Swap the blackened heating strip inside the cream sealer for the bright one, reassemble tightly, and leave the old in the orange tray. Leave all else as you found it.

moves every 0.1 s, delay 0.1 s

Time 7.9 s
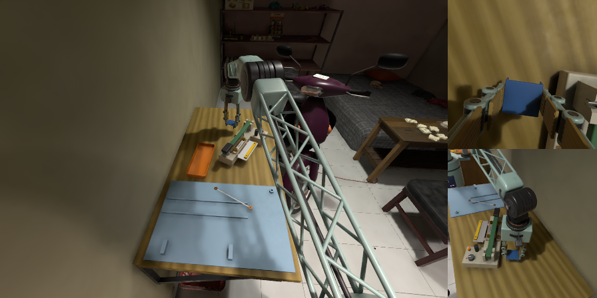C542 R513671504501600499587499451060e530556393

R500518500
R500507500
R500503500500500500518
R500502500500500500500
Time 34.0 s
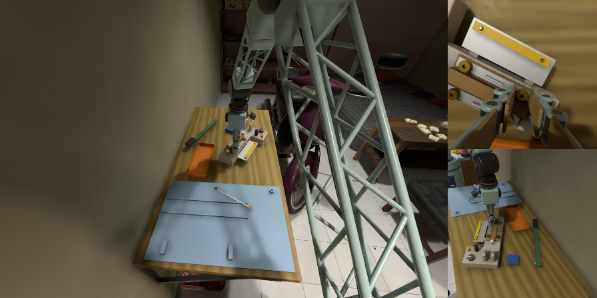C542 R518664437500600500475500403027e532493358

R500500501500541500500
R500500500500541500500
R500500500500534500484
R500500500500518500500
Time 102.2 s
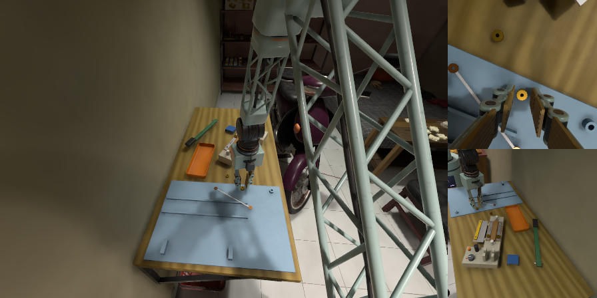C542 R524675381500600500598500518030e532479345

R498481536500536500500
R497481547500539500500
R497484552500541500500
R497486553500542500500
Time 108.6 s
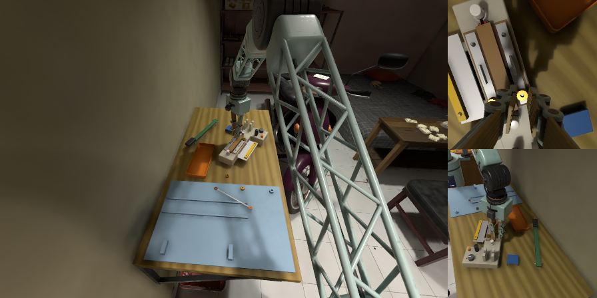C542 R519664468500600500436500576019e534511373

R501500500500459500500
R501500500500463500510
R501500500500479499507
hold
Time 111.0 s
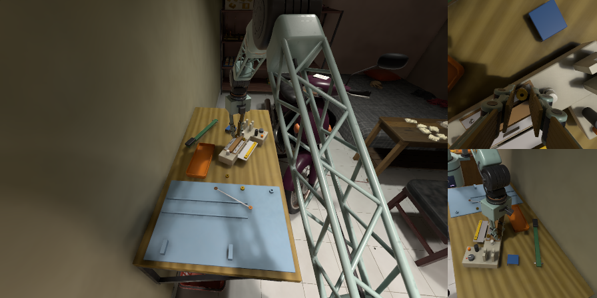C542 R519664468500600500595500531026e534511373

R500500500500541500500
R500500500500542500500
R500500500500542500500
R500500500500541501500
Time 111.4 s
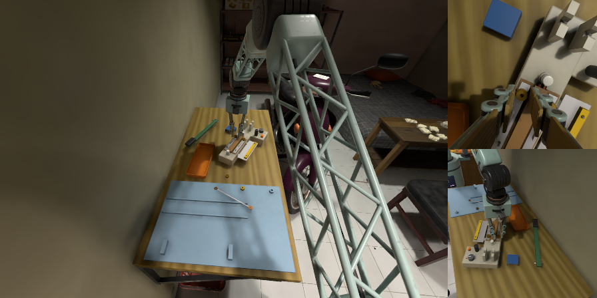C542 R519664468500600500595500470026e534511373

R500500500500541501500
R500500500500541500500
R500500500500541500500
R500500500500541500500
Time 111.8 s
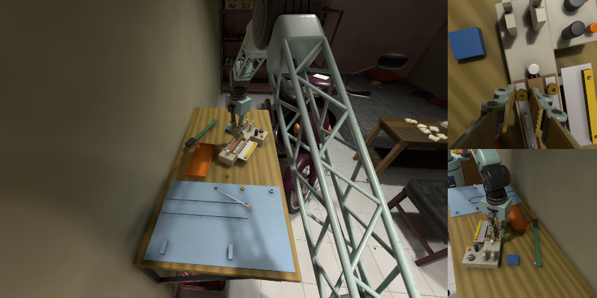C542 R519664468500600500560500420026e534511373

R500500500500541500500
R499500500500541500500
R500500500500542500500
R500501500500542500500
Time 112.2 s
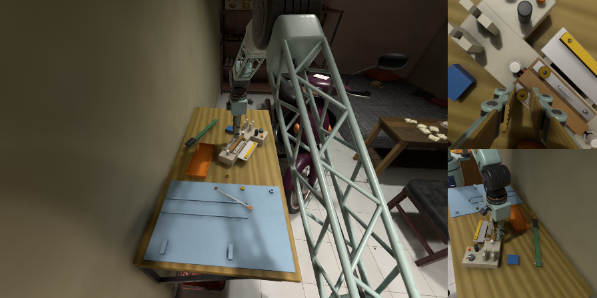C542 R519664468500600500503500400026e534511373

R500500500500541500500
R500500500500541500500
R500500500500541501500
R500500500500541501500
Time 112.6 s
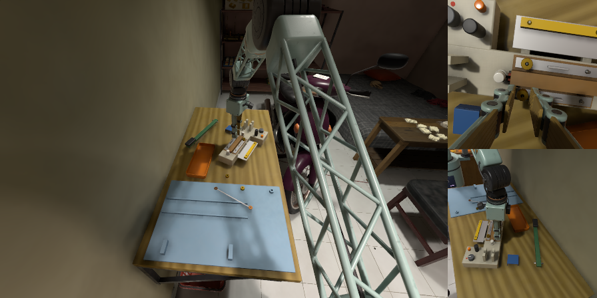C542 R519664468500600500444500417026e534511373

R500500500500533500485
R500500500500517500500
hold
R501500500500500500500
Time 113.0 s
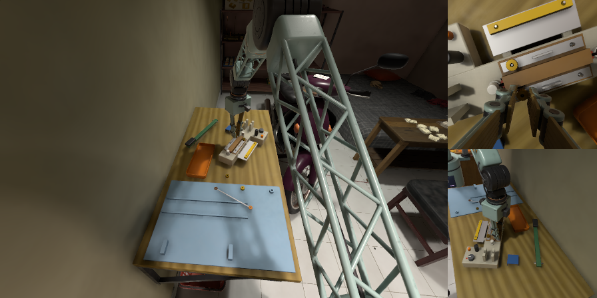C542 R519664468500600500417500444020e534511373

hold
hold
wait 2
R500500500500483500500
R500500500500466500500
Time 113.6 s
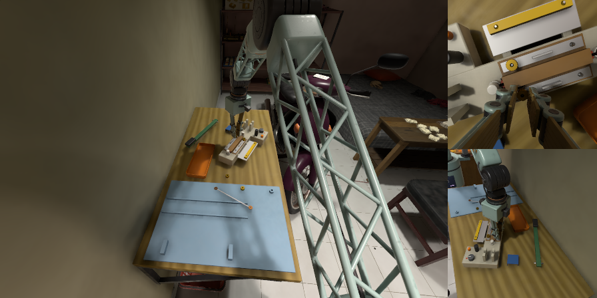C542 R519664468500600500418500442020e534511373

R500500500500458500500
R501500500500458500500
R501500500500459500500
R501500500500459500500
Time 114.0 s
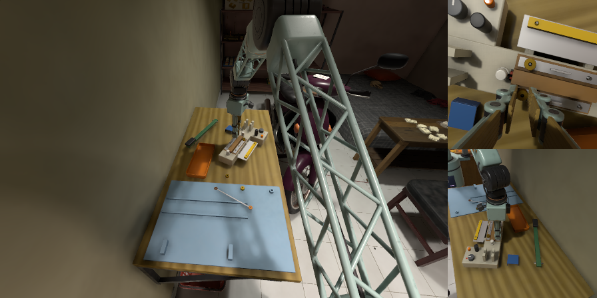C542 R519664468500600500467500406020e534511373

R500500500500459499500
R500500500501459499500
R500500500501459500500
R501500500500459500500
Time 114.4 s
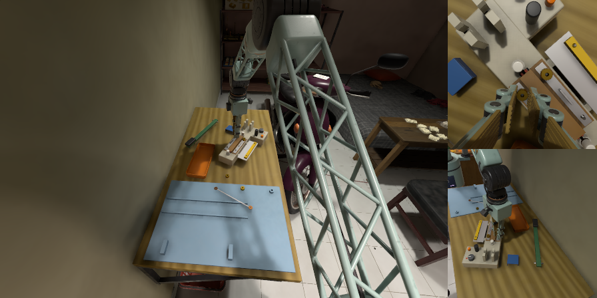C542 R519664468500600500527500404020e534511373

R501500500500459500500
R501500500500458500500
R501500500500458500500
R500500500500459500500
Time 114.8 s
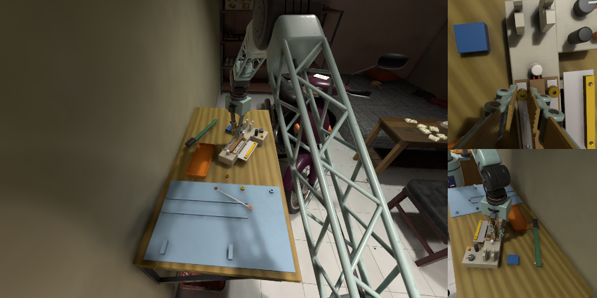C542 R519664468500600500578500438020e534511373

R500500500500459499500
R501500500500459500500
R501500499500459500500
R501500499501458499500
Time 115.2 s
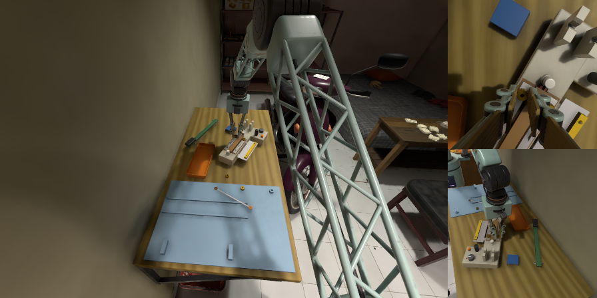C542 R519664468499600500600501494020e534511373

R500500499501458499500
R501500500500459500500
R501500500499459499500
R501500500500459499500
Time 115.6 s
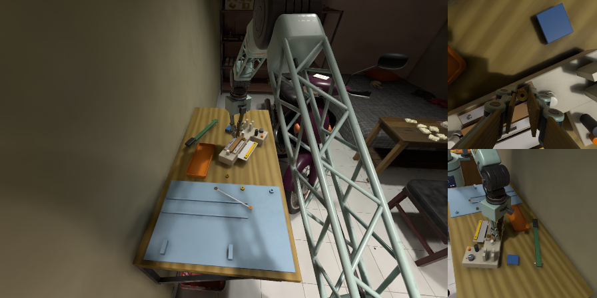C542 R519664468499600500584501554020e534511373

R501500500500459499500
R501500500500459500500
R501500500500458500500
R501500500500458500500
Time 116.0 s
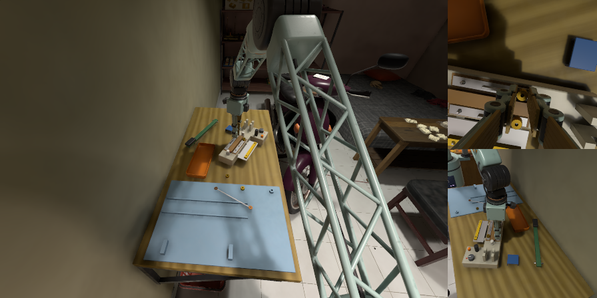C542 R519664468499600500538500593020e534511373

R501500500500459499500
R501500500501459499500
R501500500501459499500
R501500500500459500500
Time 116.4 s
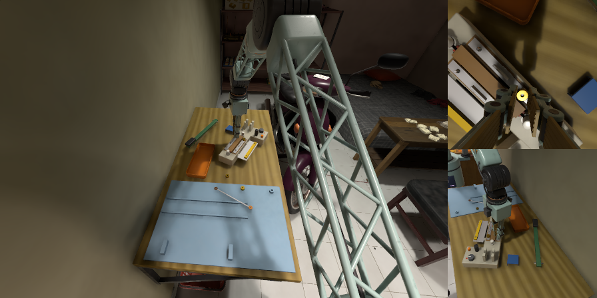C542 R519664468500600500476500597020e534511373

R501500500500459500500
R501500500500458500500
R501500500501458499500
R501500500501459499500
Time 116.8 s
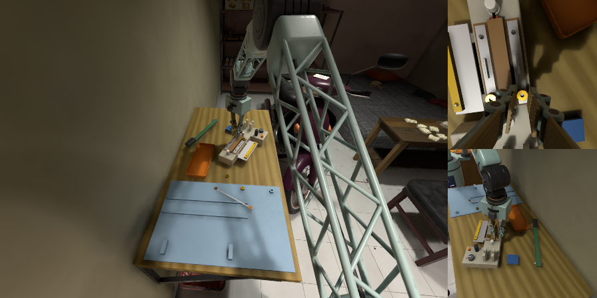C542 R519664468500600500424500565020e534511373

R501500500500464500510
R501500500499479500507
hold
hold
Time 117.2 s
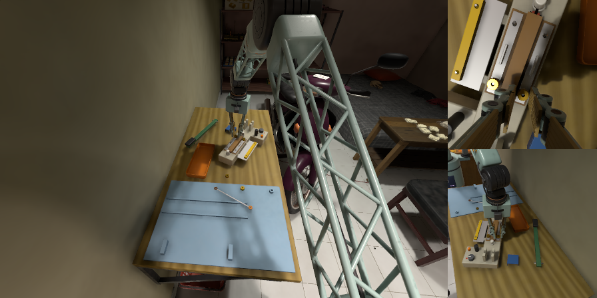C542 R519664468500600500404500529030e534511373

R499500500500506500500
R499500500500521500500
R500500500500535500500
R500500500500541500500
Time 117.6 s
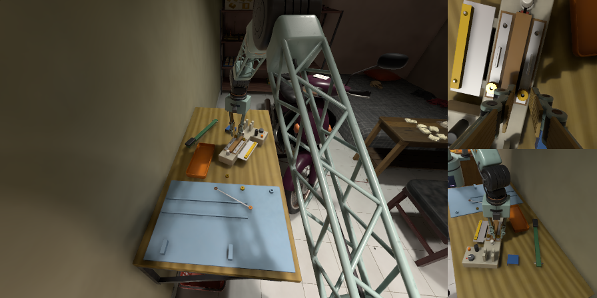C542 R519664468500600500412500548027e534511373

R500500500500542500500
R500500500500541500500
R500500500500541500500
R500500500500541500500
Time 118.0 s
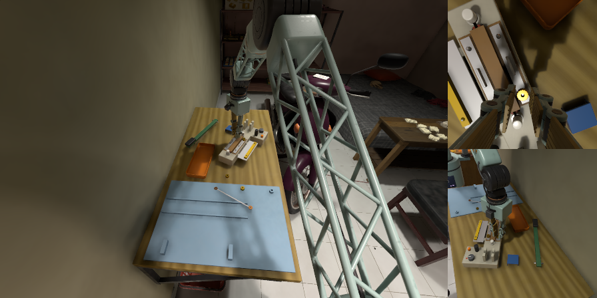C542 R519664468500600500456500590027e534511373

R500500500500541500500
R500501500500541500500
R500500500500541500500
R500500500500541500500
